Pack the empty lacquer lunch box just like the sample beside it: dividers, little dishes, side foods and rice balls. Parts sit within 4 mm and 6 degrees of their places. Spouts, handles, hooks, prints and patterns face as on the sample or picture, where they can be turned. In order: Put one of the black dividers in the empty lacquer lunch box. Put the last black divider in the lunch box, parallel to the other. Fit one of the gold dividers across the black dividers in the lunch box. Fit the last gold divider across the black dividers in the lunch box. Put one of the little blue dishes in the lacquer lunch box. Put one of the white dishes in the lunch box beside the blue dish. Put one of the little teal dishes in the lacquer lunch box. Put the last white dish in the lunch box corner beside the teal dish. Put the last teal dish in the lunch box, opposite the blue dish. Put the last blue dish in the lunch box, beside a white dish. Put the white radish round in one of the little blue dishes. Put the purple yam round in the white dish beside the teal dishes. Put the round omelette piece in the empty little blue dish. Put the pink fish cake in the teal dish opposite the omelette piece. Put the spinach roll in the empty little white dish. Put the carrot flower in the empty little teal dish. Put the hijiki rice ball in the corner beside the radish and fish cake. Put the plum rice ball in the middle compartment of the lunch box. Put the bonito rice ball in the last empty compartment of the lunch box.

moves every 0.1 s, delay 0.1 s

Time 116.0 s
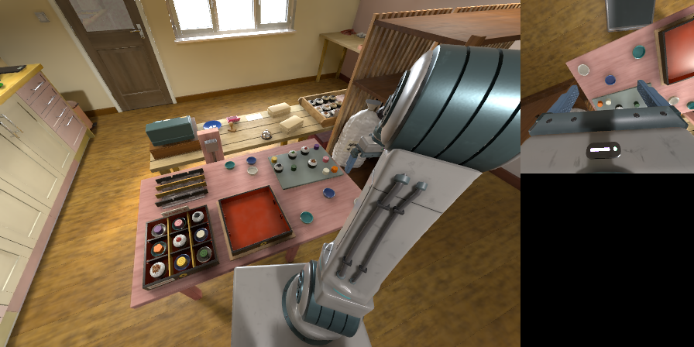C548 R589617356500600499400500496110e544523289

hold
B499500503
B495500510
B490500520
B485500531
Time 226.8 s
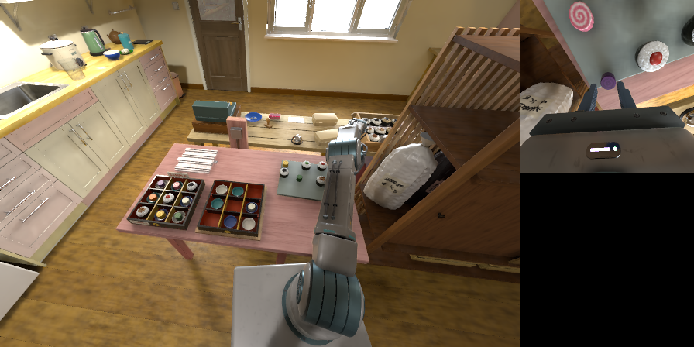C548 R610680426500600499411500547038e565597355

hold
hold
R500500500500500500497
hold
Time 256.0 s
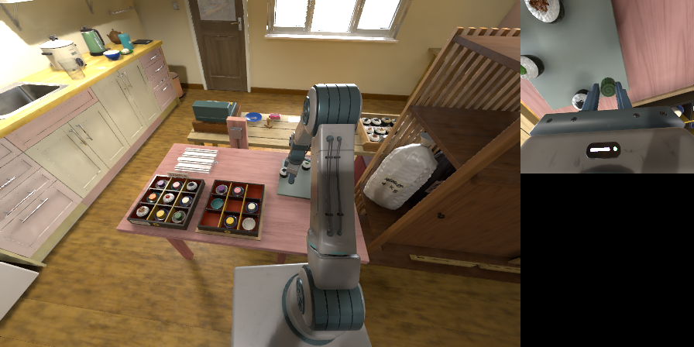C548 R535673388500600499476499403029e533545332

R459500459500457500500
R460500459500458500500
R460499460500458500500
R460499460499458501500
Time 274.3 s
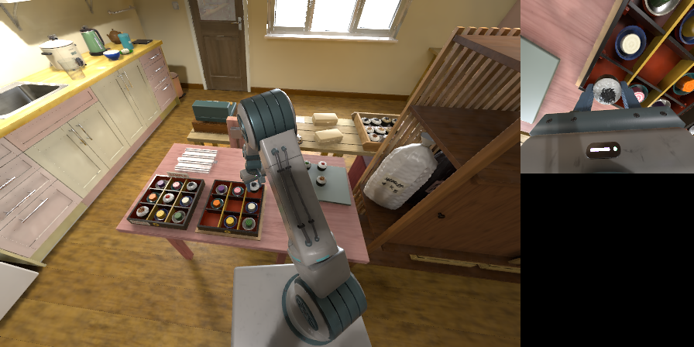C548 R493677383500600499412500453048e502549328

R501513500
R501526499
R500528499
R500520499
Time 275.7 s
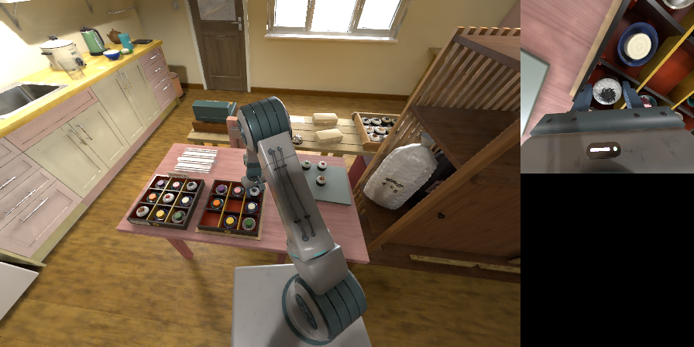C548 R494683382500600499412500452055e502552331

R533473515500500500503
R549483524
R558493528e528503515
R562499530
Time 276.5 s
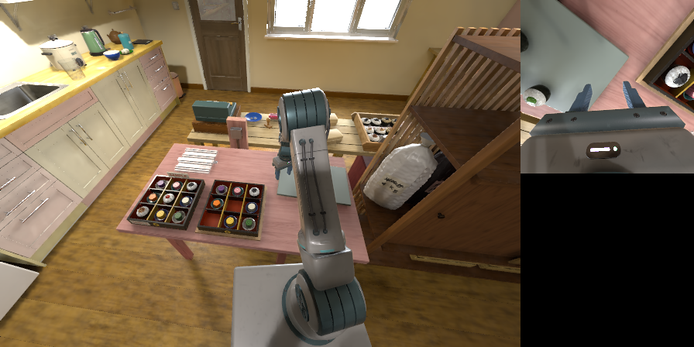C548 R536674402500600499412499452058e528555341

R562500530
R563500529
R562500529
R561501529
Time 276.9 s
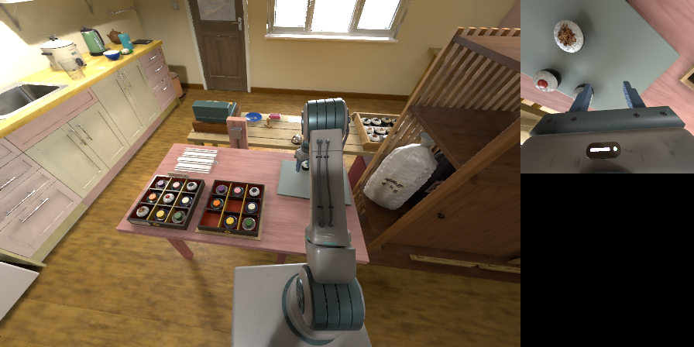C548 R563674414500600499412499452058e543566348

R558502528
R546504522
R531506515
R515504508
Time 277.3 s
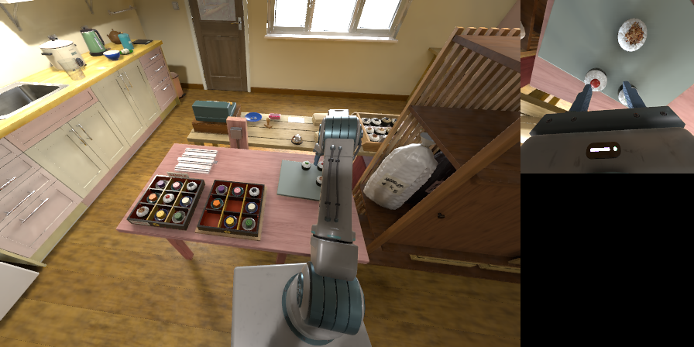C548 R584676425499600499412499453058e555579352

hold
hold
hold
hold
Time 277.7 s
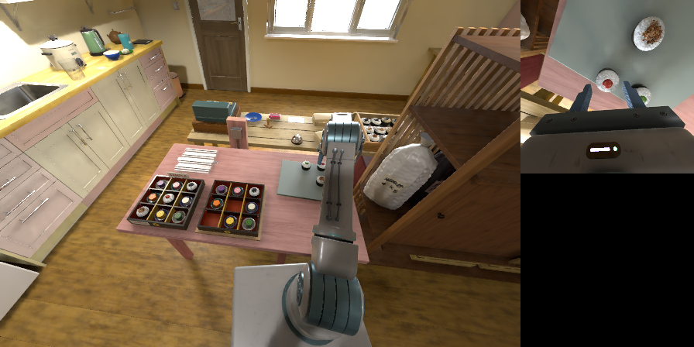C548 R587676426500600499412499453058e556580353

hold
hold
R499510500
R499519499
R500521499
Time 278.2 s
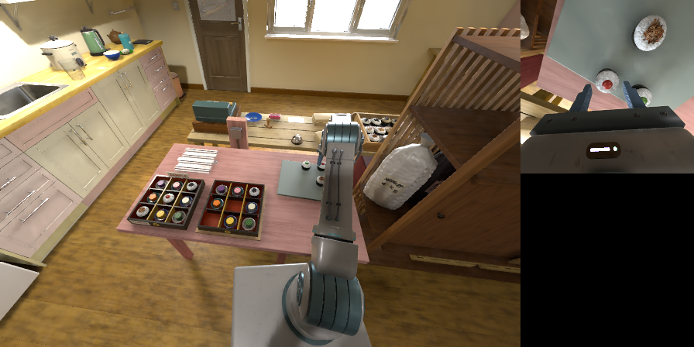C548 R586680426500600499412499453058e556582353

R500516500
R500513500e497509504
R500511500
R500506500
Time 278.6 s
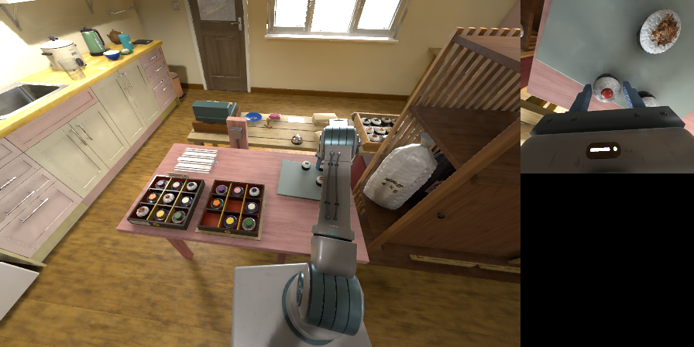C548 R587686426500600499412499453058e556586355

hold
hold
R500500500500500500497
R500500500500500500496
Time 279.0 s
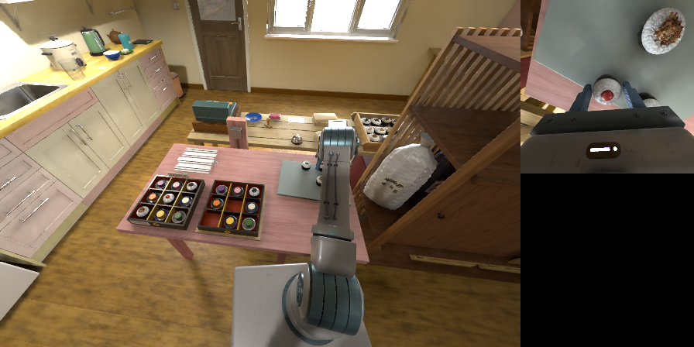C548 R587687426500600499412499453055e556586355

hold
R500500500500500500497
hold
R500500500500500500497
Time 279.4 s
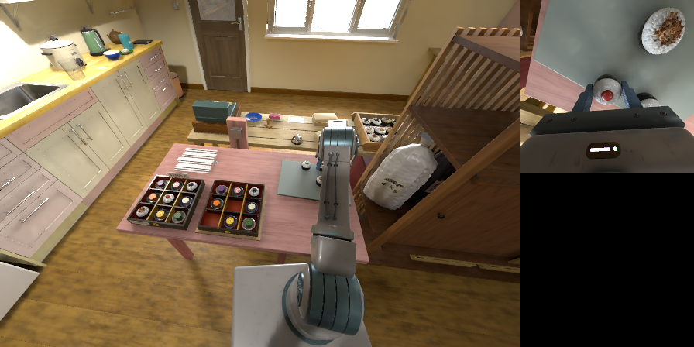C548 R587687426500600499412499453051e556586355

hold
hold
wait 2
R499485500
R499471500
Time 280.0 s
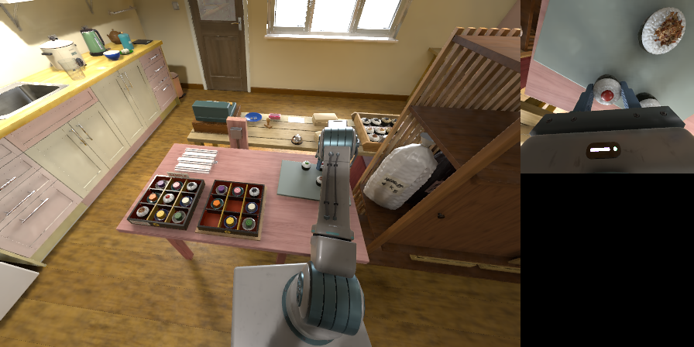C548 R586685425500600499412499453048e556585354

R497463499
R492466495
R477475488
R460485478
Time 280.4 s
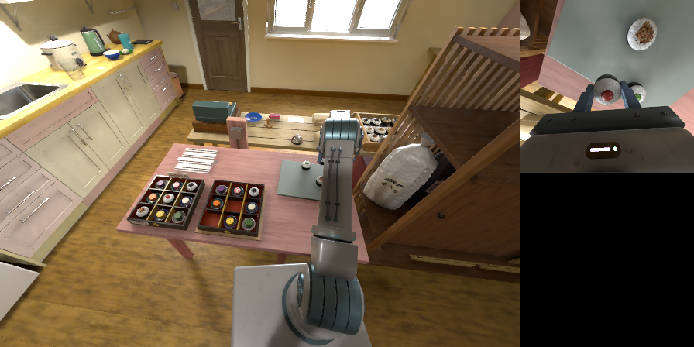C548 R582672423500600499412499453048e552574351

R446494472
R441498469
R440499468
R440499467
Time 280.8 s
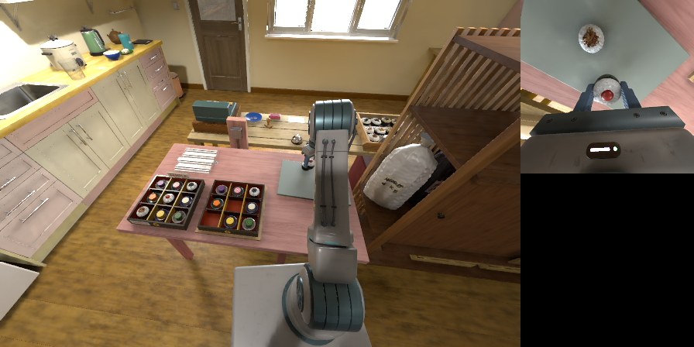C548 R558670411500600500412500453048e538559343

R440499467
R440500468
R440500468e465484481
R440499468
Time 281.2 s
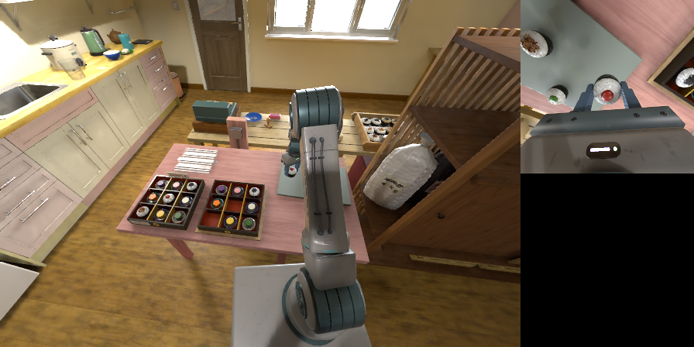C548 R532670398500600500412500453048e524549335

R440499468
R440499468
R440500468
R440500468
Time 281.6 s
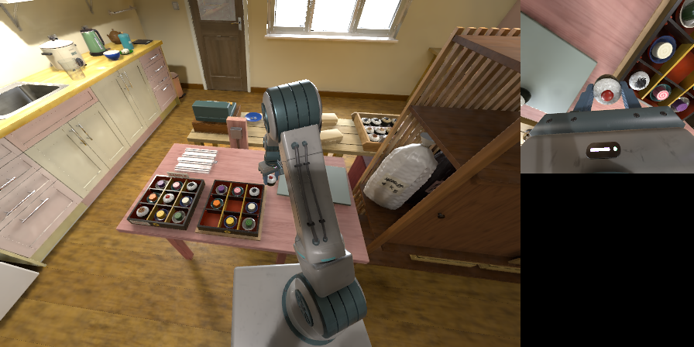C548 R507670384500600500412500453048e511544326

R440499467
R441500468
R442503469
R446508471
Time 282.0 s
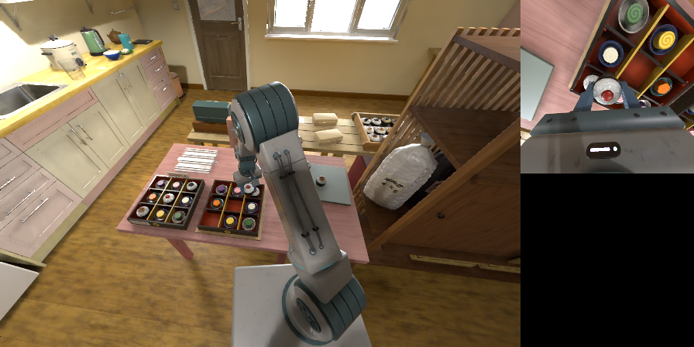C548 R481670371500600500412500453048e498543318

R461515479
R479520488
R492514495
R498505499
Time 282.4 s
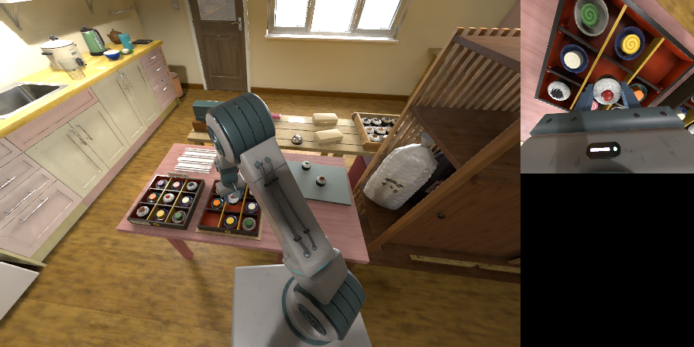C548 R470677365500600499412500453048e491547317

hold
hold
hold
hold
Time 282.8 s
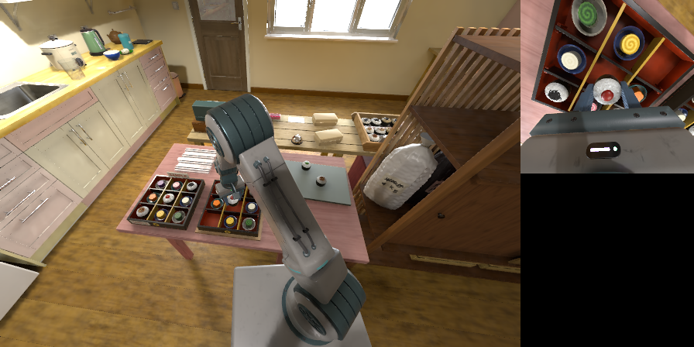C548 R470677365500600500412500452048e491547317

hold
R501513500
R501526499
R501528499e490517512
R500519499
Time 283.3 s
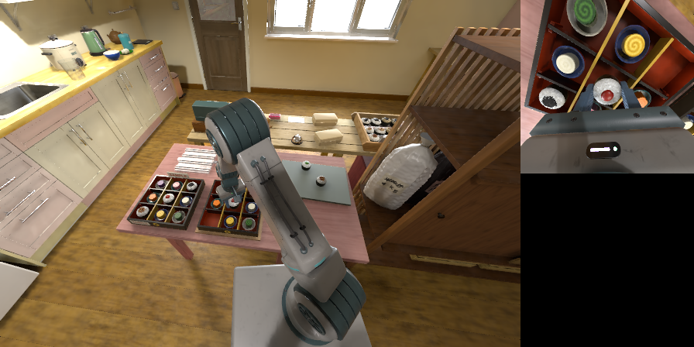C548 R470685364500600499412500453048e488552321

R500509499
R501503500500500500507
hold
R500500500
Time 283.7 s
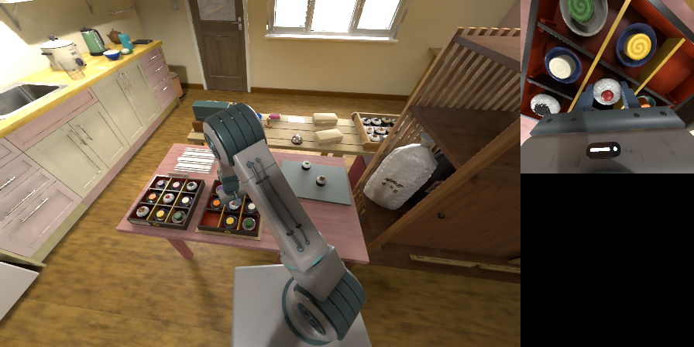C548 R470688364500600499412500453048e487553322

hold
hold
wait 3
R500486500
R503472501
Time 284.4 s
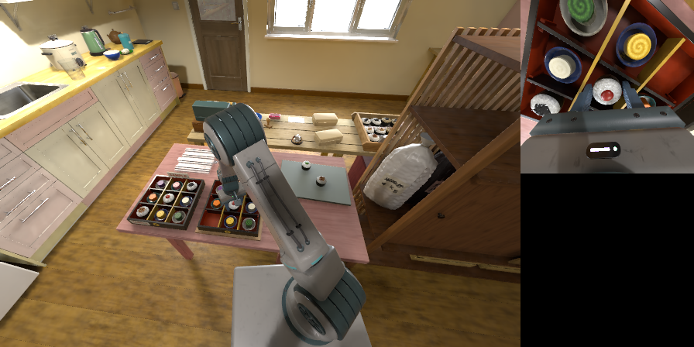C548 R470687364500600499412500452055e488552321

R516468505
R533473511500500500503
R549483517
R560492520
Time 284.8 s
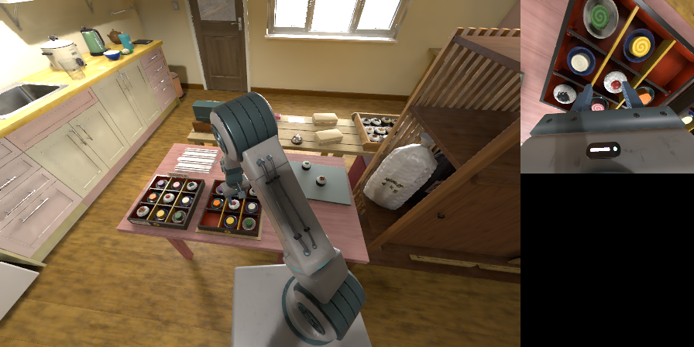C548 R479675368500600500412500452058e498544319

R564498521
R564500522
R565500521
R565500521e531504515
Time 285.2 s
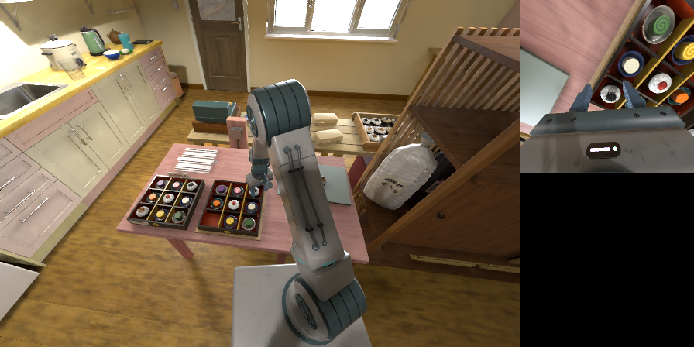C548 R506674376500600499412499452058e513544326

R565500522
R564500522
R564500521
R564500521
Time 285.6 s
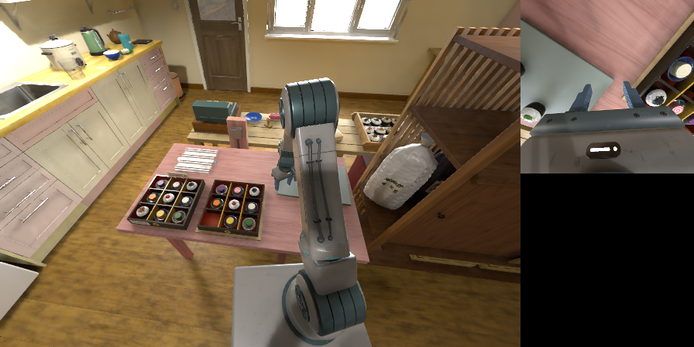C548 R534674385499600499412499452058e528546332

R564500521
R564500521
R563501521
R560502520
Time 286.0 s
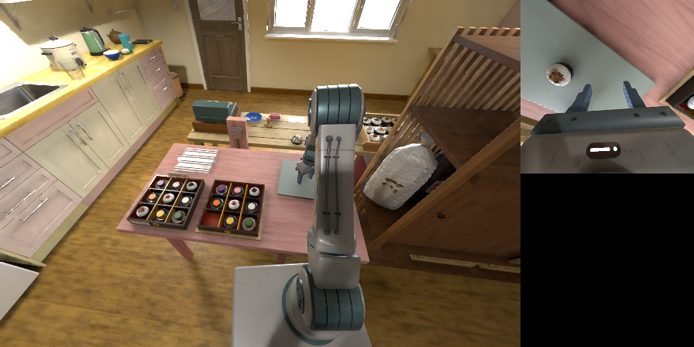C548 R561674394499600499412499452058e543552338

R547504515
R532506510
R515504505
hold
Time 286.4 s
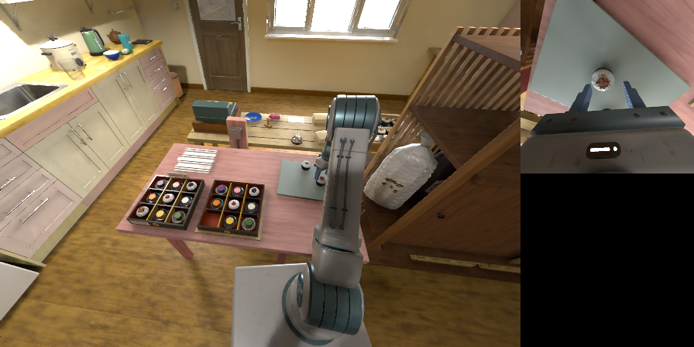C548 R579676399499600499412499452058e552558341

R500500500
hold
hold
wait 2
R499509500
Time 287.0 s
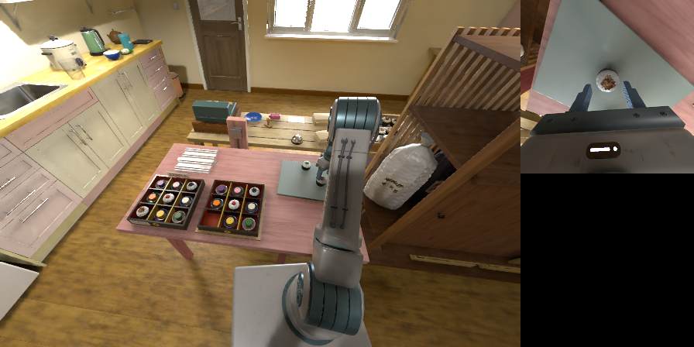C548 R579676399500600499412499452058e552558341

R499519499
R499521499
R500517499
R500513500
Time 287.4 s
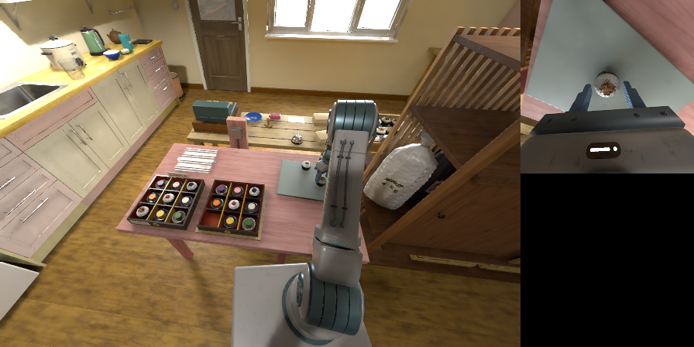C548 R579683399500600499412499452058e553562344

R500511500
hold
R500502500
hold
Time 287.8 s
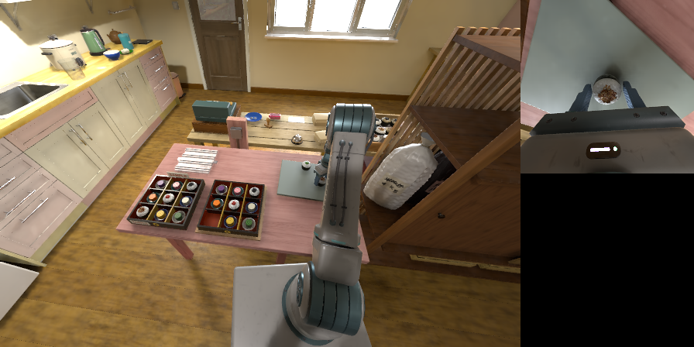C548 R579686399500600499412499452058e553564345

R500500500500500500497
R500499500500500500496
hold
R500500500500500499497
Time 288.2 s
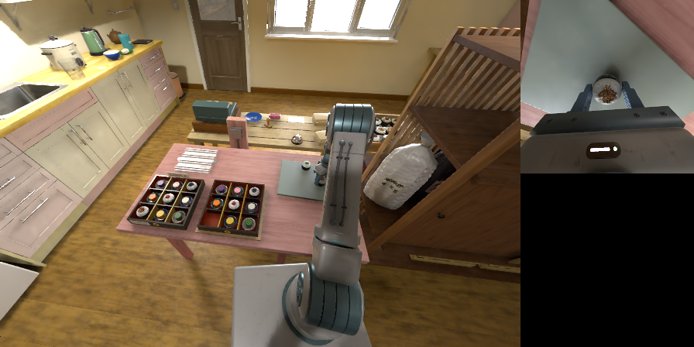C548 R579686399500600499412499452054e553564345

hold
R499500500500500500497
hold
hold
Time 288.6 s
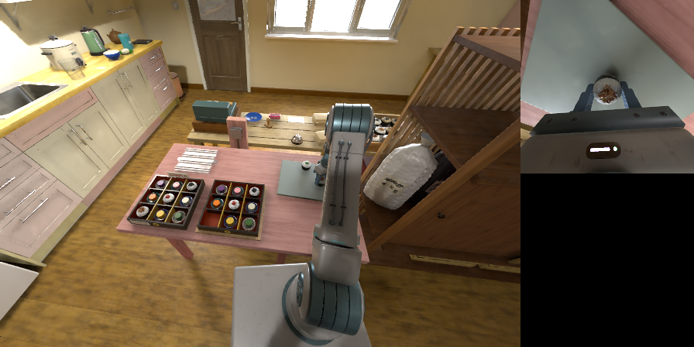C548 R579686399500600499412500453048e553564345

hold
hold
R499486499
R495472498e490482490
R481463492500499500500
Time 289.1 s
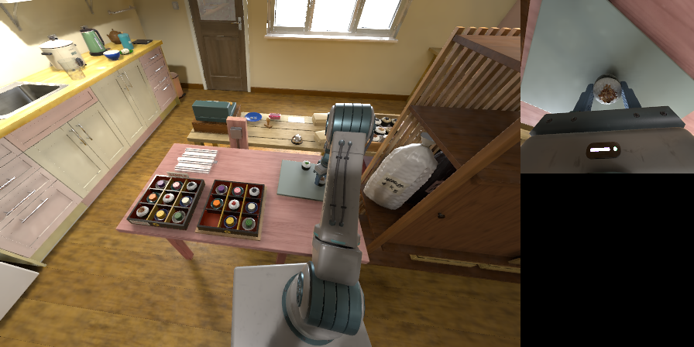C548 R579683399500600499412500453048e551560342

R464465486500498500500
R450476480500497500500
R441489476499496500500
R438497475499495500500
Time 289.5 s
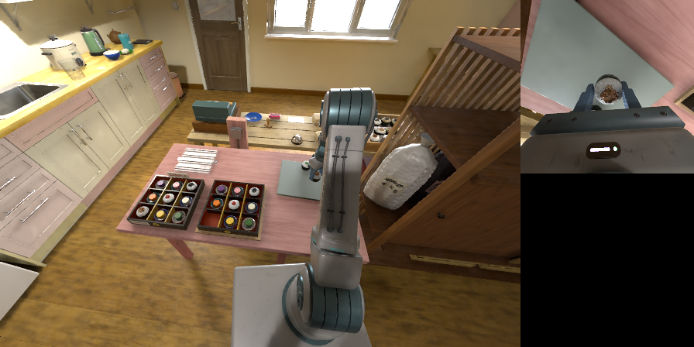C548 R562671393500600500414500450048e539548334

R437499475500494500500
R437500475500494501500
R437500475500494501500
R438500475500495500500
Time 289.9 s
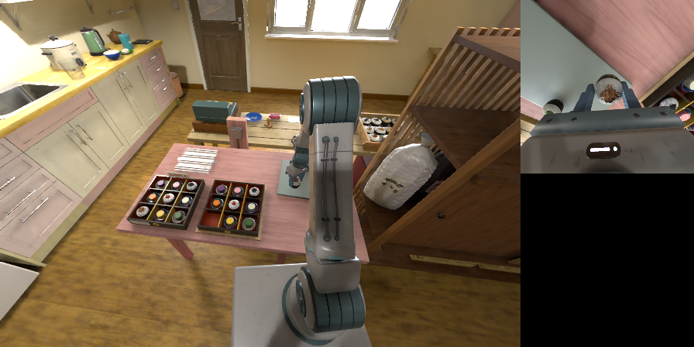C548 R535670382500600500418500442048e527542328

R438499474499495500500
R437499474499494500500e466495484
R437500475500494500500e466497484
R437500475500494500500e468498483
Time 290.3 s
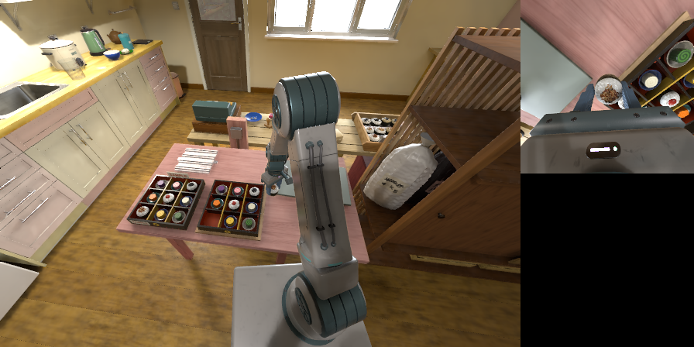C548 R508670372501600499423500436048e512539321

R438499475500494501500e470499484
R438499475500494501500e470501484
R438500475500494501500
R438500474499495500500
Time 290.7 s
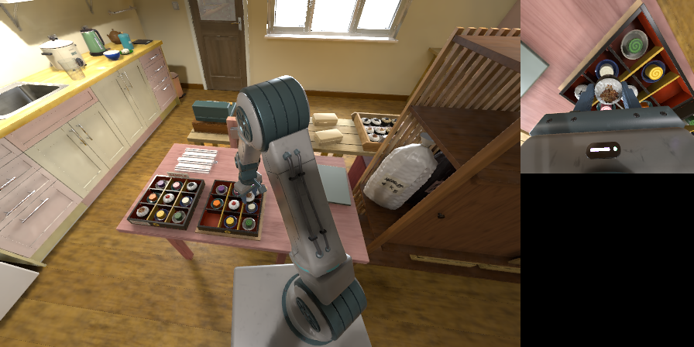C548 R482670361500600500429500429048e499540314

R438500474499496500500
R439502475500497500500
R443506477500498501500
R459513483
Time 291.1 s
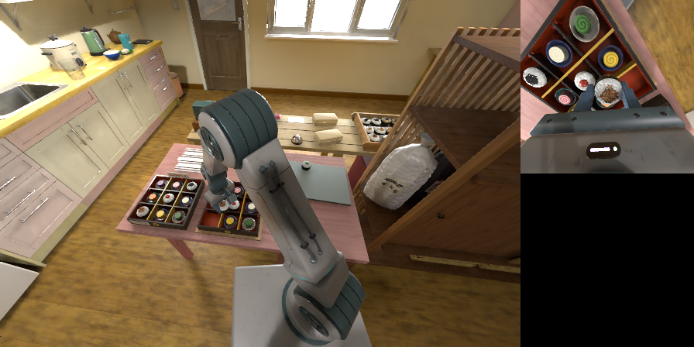C548 R456671351501600499433500426048e486543308

R476518491
R491513497
R498504499
hold
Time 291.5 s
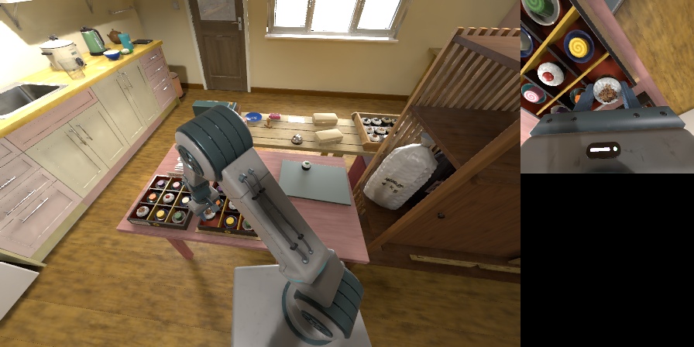C548 R447677347500600499433499425048e482547308

hold
R500500500
hold
hold
R501513500
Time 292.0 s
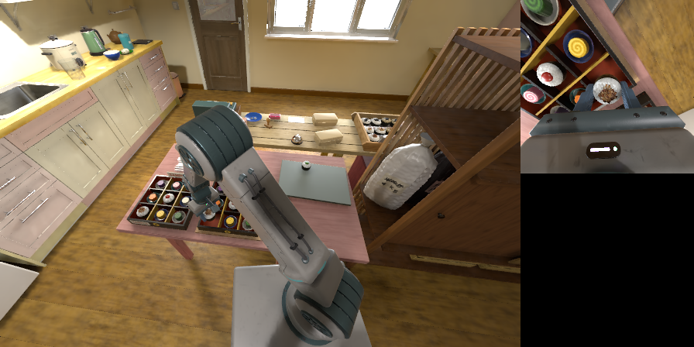C548 R446677347500600499433499425048e482547308

R501526499
R500528499
R500520500
R501510500
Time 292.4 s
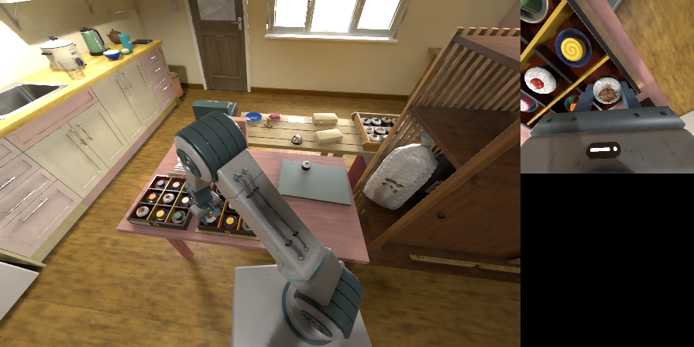C548 R447686347500600499434499425048e478553312

R501503500500500500507
hold
hold
hold
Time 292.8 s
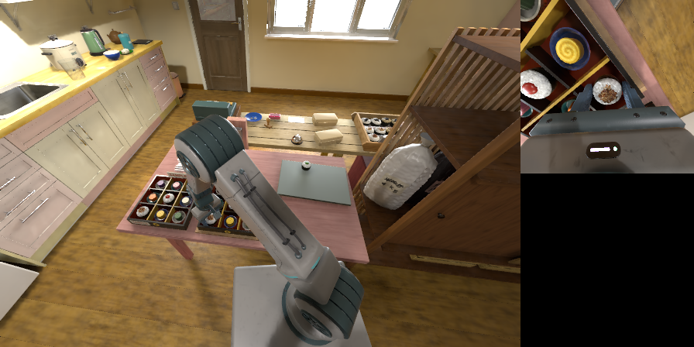C548 R447688347500600499434499425055e477554313

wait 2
R500487500
R501473501
R503457504
R507448508500500500540
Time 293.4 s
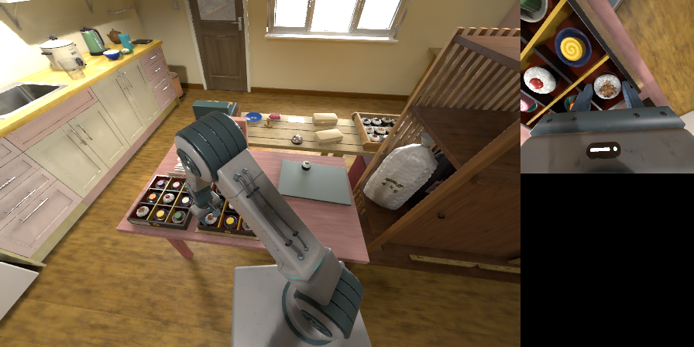C548 R447680347500600499434499425055e482548309

R513445516500500500540e526473484
R520447523500500500540
R523450528500500499522
R524451530
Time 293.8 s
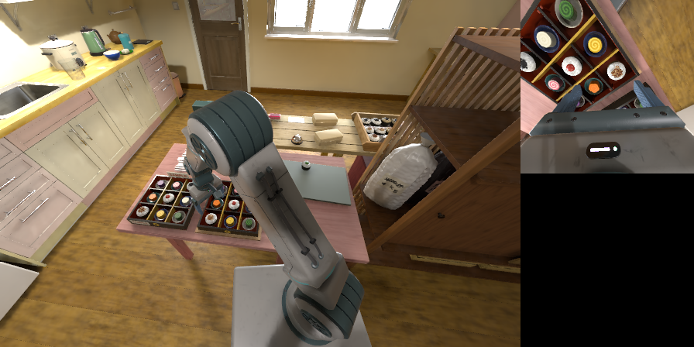C548 R453657355500600499434499425110e494537304

R524452529
R522455527
R518465521
R512476515
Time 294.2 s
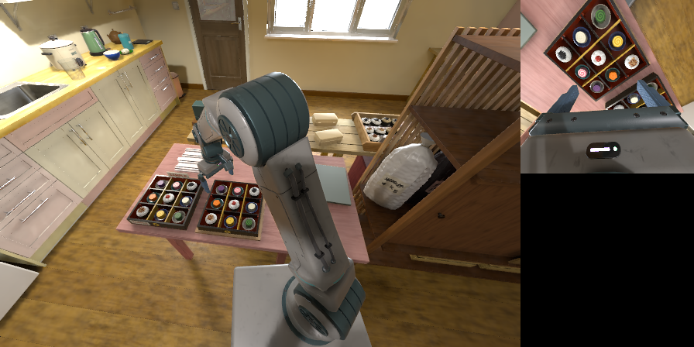C548 R463637367500600499433500425110e502532303

R506488508
hold
hold
R500500500
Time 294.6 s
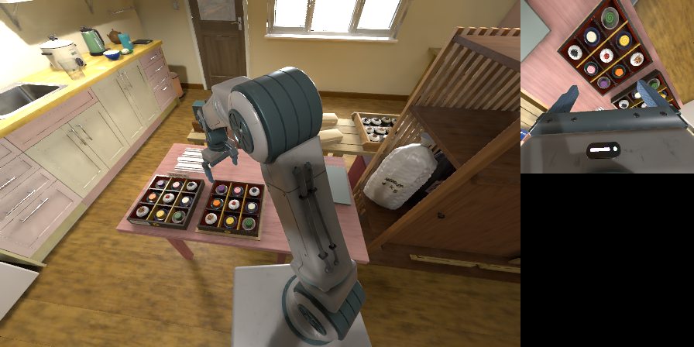C548 R465633370500600499433500425110e503532303

hold
hold
hold
hold
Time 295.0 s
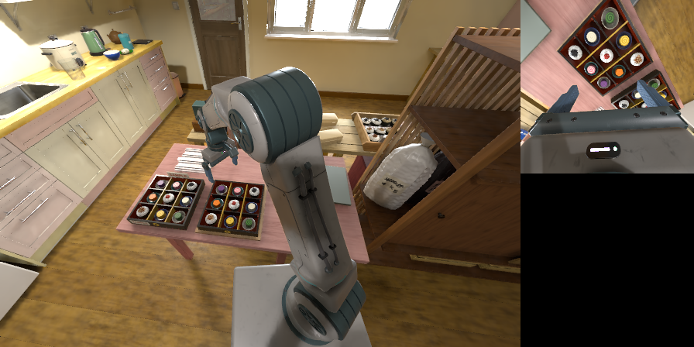C548 R465633370501600499433500425110e503532303

hold
hold
hold
hold
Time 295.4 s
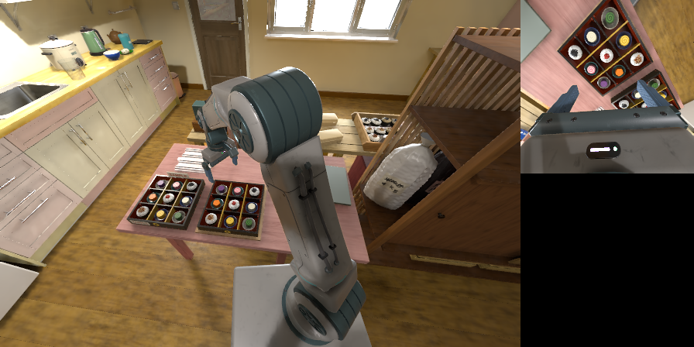C548 R465633370500600499433500425110e503532303

done
